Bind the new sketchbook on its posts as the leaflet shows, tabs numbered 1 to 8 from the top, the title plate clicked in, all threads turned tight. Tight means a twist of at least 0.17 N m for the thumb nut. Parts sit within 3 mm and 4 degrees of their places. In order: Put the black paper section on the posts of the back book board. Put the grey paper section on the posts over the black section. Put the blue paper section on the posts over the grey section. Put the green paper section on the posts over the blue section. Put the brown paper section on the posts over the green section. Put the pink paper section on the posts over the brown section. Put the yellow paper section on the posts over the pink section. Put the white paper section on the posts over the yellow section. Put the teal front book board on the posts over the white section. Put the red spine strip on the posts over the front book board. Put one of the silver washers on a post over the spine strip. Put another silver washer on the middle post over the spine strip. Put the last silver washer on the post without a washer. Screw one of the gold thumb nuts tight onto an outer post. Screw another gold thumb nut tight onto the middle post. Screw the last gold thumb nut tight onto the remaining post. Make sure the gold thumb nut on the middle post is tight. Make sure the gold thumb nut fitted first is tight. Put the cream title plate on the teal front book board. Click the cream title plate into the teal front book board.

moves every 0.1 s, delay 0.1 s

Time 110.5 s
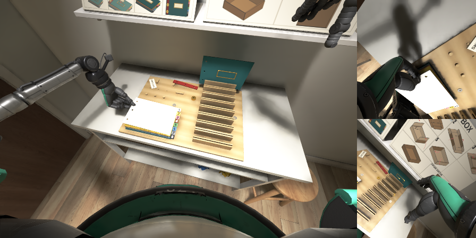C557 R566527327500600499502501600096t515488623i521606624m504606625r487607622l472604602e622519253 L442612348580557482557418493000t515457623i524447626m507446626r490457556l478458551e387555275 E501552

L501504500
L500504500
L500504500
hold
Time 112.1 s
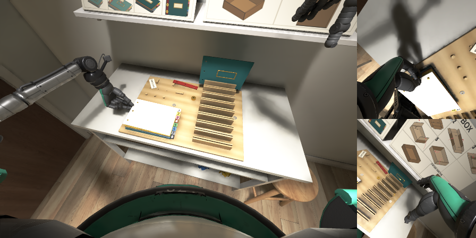C557 R566527327500600499502501600096t515488623i521606624m504606625r487607622l472604602e622519253 L438612349580557481556418493001t515460623i524445626m506443626r490457556l478458551e387553275 E501552

L492487502t500507501i500493500r500501503
L497492501m500496500r500502507l501502506
L499497500t500503501m500499500r500501504
Ll500500503
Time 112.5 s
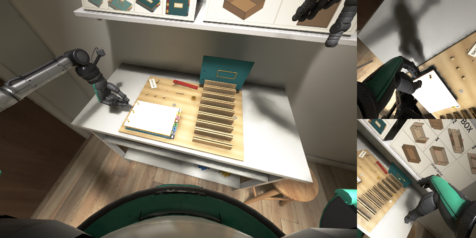C557 R566527327500600499502501600096t515488623i521606624m504606625r487607622l472604602e622519253 L435608349580557482557418493015t515467624i523437625m506437625r490459561l478460556e386551275 E501552

Lr500500502l500500502
hold
Lr500500502
Lr500500502l501500501
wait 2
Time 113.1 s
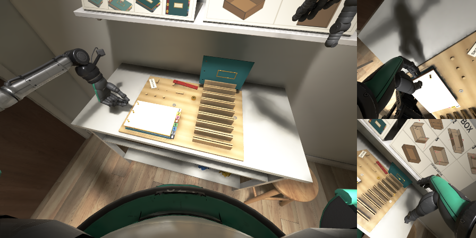C557 R566527327500600499502501600096t515488623i521606624m504606625r487607622l472604602e622519253 L435608349580557482556418493016t515469624i523437625m506437625r490459565l479461559e386552275 E501552

L502498501502500499500r500501501
L505496503505501498500
L509494506508503496500
L513491509512504494500
L515488511515505493500
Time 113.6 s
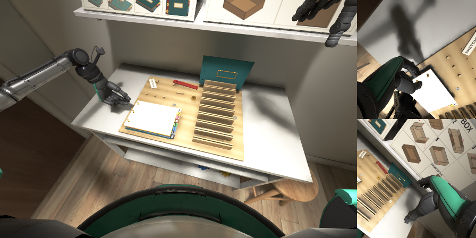C557 R566527327500600499502501600096t515488623i521606624m504606625r487607622l472604602e622519253 L438606351582555484553417484016t515469624i523437625m506437625r490460566l479461559e385552273 E501552

L517487512516505493500
L518488512516505492500
L518488513516505491500
L517488512516505492500
